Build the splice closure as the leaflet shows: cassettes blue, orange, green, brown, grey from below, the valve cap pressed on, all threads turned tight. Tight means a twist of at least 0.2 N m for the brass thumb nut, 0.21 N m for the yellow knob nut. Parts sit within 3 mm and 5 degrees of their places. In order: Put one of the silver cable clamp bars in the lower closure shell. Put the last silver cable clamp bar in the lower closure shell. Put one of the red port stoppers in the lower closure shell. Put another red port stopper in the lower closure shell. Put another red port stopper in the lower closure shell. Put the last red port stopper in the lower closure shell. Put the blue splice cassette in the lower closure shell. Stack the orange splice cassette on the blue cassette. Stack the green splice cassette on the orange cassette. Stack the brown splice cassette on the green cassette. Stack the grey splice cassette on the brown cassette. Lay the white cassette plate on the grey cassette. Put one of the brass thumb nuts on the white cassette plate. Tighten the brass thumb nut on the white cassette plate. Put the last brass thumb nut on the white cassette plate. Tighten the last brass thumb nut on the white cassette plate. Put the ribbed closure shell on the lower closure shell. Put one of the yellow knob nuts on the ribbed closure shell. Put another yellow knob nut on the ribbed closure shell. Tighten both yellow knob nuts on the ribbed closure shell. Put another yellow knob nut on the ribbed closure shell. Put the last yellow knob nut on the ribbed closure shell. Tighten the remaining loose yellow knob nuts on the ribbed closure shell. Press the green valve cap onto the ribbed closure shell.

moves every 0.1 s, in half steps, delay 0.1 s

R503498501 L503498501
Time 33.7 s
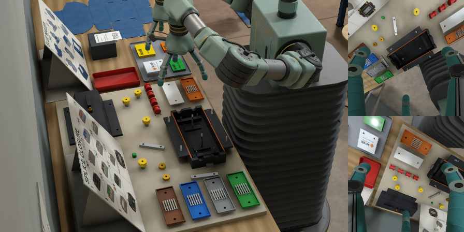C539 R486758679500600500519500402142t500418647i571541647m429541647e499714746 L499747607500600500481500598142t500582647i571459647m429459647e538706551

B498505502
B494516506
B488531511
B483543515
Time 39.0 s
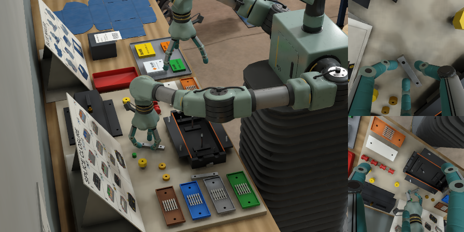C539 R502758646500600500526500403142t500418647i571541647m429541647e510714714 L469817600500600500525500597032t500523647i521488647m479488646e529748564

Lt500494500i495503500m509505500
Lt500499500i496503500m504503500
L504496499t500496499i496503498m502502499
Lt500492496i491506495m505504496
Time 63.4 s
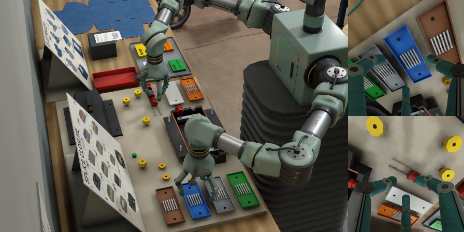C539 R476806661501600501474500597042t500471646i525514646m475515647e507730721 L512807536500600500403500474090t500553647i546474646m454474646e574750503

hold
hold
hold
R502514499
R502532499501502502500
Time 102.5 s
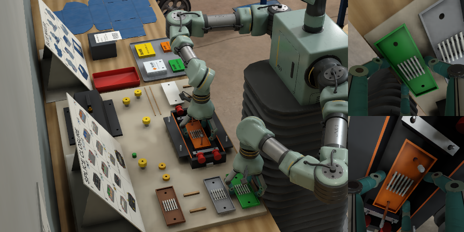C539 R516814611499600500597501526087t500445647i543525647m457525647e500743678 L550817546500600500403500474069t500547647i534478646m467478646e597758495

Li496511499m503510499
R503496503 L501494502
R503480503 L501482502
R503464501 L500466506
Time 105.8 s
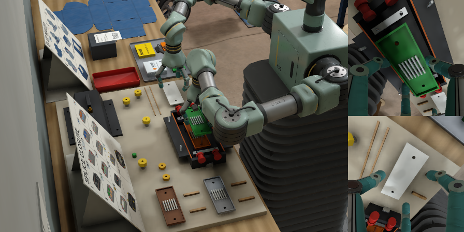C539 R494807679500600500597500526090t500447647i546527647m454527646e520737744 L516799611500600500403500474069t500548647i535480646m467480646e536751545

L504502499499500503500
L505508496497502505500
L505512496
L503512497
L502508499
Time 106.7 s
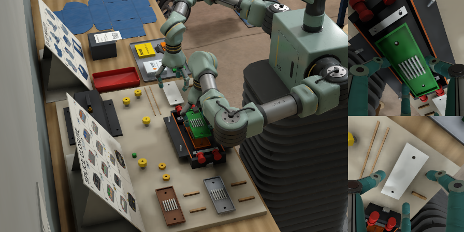C539 R494807679500600500597500526090t500447647i546527647m454527646e520737744 L516802611498600499403498475069t500548647i535480646m467480646e536753545

L505500496
hold
L506500500
L504508501
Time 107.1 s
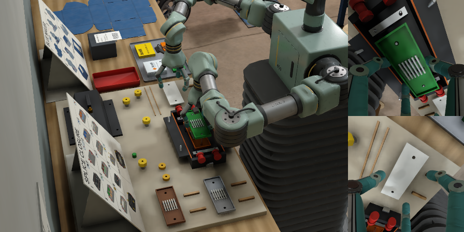C539 R494807679500600500597500526090t500447647i546527647m454527646e520737744 L517802611498600499403498475069t500548647i535480646m467480646e536753545

R504496499 L502520499
L499532498
L501540497
L502538499
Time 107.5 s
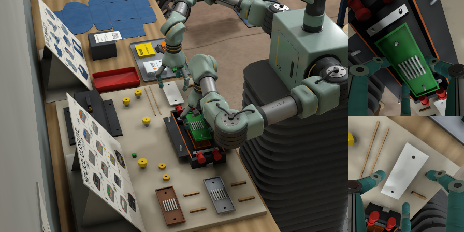C539 R494807679500600500597500526090t500447647i546527647m454527646e520737744 L517805611498600499403498475069t500548647i535480646m467480646e536755545

L504532499
L502518499
L504508499t500489498i497505499m502505499
L502500499t500496500i499502500m500502500
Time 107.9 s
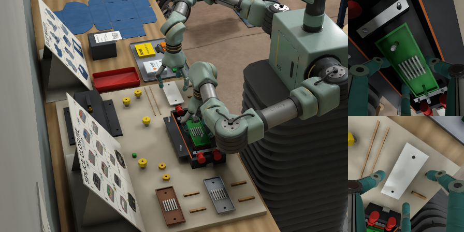C539 R494807679500600500597500526090t500447647i546527647m454527646e520737744 L517812611498600499403498475069t500548647i535480646m467480646e537760545

Lt500501500i501500500m499500500
Lt500502500i502499500m498499500
Lt500503500i504499500m497499500
Lt500504500i505498500m496498500
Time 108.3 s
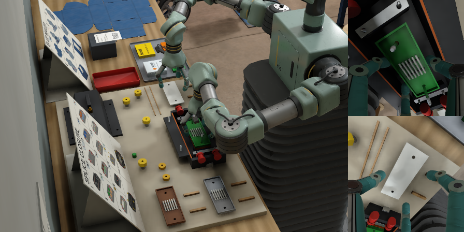C539 R494807679500600500597500526090t500447647i546527647m454527646e520737744 L517812611498600499403498475074t500551647i536478646m465478646e537760545

Lt500506500i510495500m489495500
Lt500503500
Lt500499500m493497501
Lt500497500
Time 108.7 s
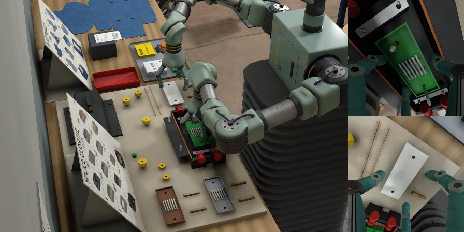C539 R494807679500600500597500526090t500447647i546527647m454527646e520737744 L517812611498600499403498475090t500556647i545474646m455474646e537760545

L504494499
L504476499m499500500e498494501
L504454499
L502440499
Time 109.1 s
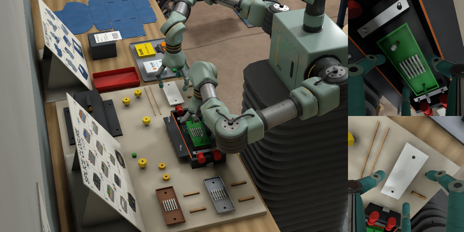C539 R494807679500600500597500526090t500447647i546527647m454527646e520737744 L517810611498600499403498475090t500553647i546473646m454474647e537759545

L502436493
L494446466
L483460430
L469478392501500497500
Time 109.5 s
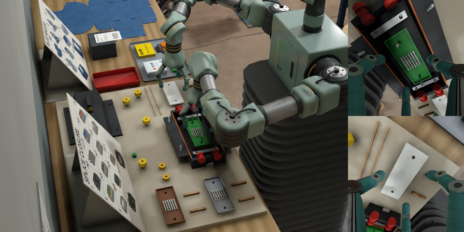C539 R494807679500600500597500526090t500447647i546527647m454527646e520738744 L516800608498600499403497475090t500553647i546473646m454474647e536752544

L461488368
L459494354
L458496352500498500500
L457498352
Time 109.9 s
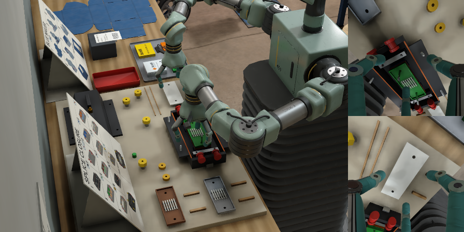C539 R494807679500600500597500526090t500447647i546527647m454527646e520738744 L509798585499600499403499475090t500553647i546473646m454474647e545748528

L457500352e552492444
L457508352500500500500e548500452
L459516354
L460530355
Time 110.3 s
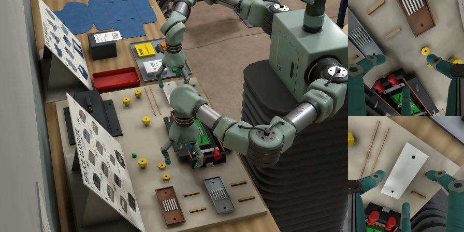C539 R494807679500600500597500526090t500447647i546527647m454527646e520737744 L499800555500600500403500474090t500553647i546473646m454474647e557746515

L462536363500500500500
L469536386
L478530415
L487516452498500501500
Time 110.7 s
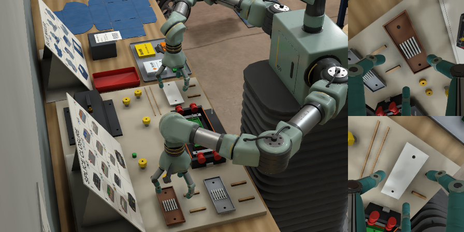C539 R494807679500600500597500526090t500447647i546527647m454527646e520738744 L493806534500600501403500474090t500553647i546473646m454474647e561748512

hold
hold
hold
hold
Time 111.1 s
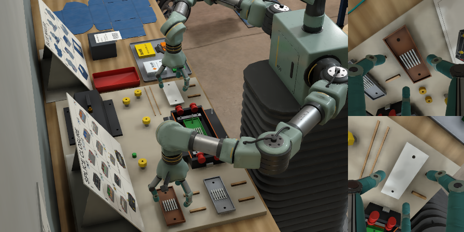C539 R494807679500600500597500526090t500447647i546527647m454527646e520737744 L492807531500600500403500474090t500553647i546473646m454474647e561748512

L502498499
hold
L502510499
L502532499
L501550497
L501554497
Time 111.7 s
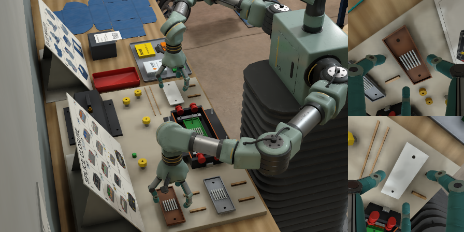C539 R494807679500600500597500526090t500447647i546527647m454527646e520737744 L492810531500600500403500474090t500553647i546473646m454474647e561751512

L501540497t500492500i492505501m507504500
L503522501t500488500i489507501m510506500
Lt500488500m510506500
Lt500499500i499501500m501501500
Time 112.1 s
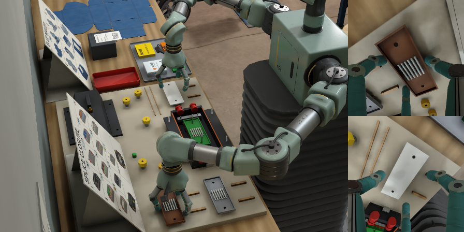C539 R494807679500600500597500526090t500447647i546527647m454527646e520737744 L492817530500600500403500474077t500547647i539476647m460476647e561754513

Lt500496499i497504499m504504499
Lt500491498i492507498m508507498
Lt500489498i490508497m510508498
Lt500486498i488509497m511509498
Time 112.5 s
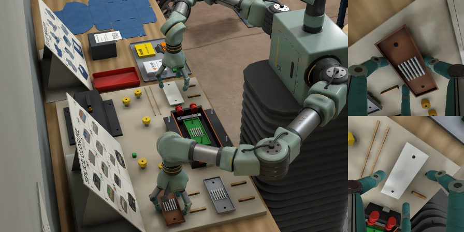C539 R494807679500600500597500526090t500447647i546527647m454527646e520737744 L492817531500600500403500474071t500547647i535477646m464477646e561754513

Li492509498m508509498
Lt500487498i496509499m505509498
L502490499i497509499m504510498
L502474499
L507454515i498510499m503511499
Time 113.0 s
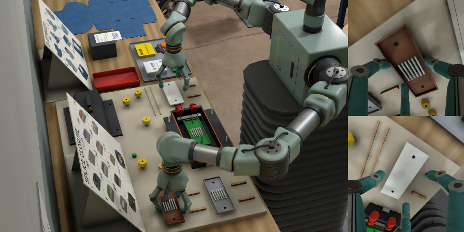C539 R494807679500600500597500526090t500447647i546527647m454527646e520737744 L492817531500600500403500474068t500547647i532478646m466478646e561754513

L515438543
L527430580
L536428610
L540436630i499509499m502511498
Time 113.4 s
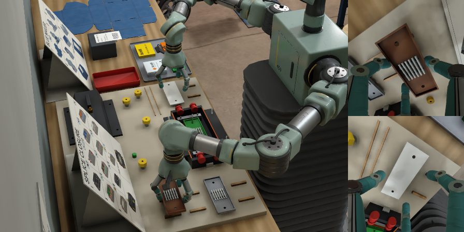C539 R494807679500600500597500526090t500447647i546527647m454527646e520737744 L495807539500600500403500474069t500548647i533479646m466479646e560748513

L544448641
L545466647e454500541
Re497504497 L548480650e447512552
L548492650
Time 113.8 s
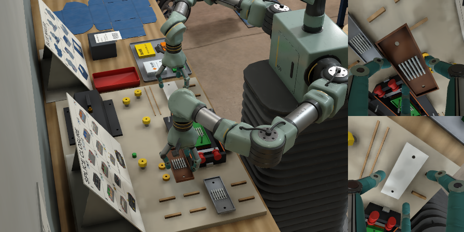C539 R494807679500600500597500526090t500447647i546527647m454527646e520738744 L502798565499600499403499474069t500548647i533479646m465479646e553747519

L548496650
L548500650
L548502650
L544500635
